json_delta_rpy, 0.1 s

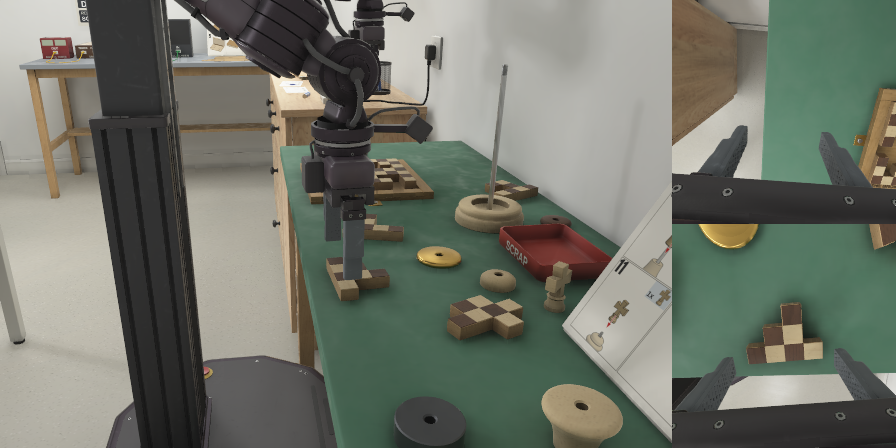R 170 -348 47, 0 0 -100, 6 -100 0, 101. L 337 330 150, 1 0 -100, -1 -100 0, 73. Base. Camera 73 -962 325, 13 92 -37, 99 -14 0

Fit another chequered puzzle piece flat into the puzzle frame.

{"left": {"position": {"x": -0.7, "y": -0.4, "z": -0.2}}}
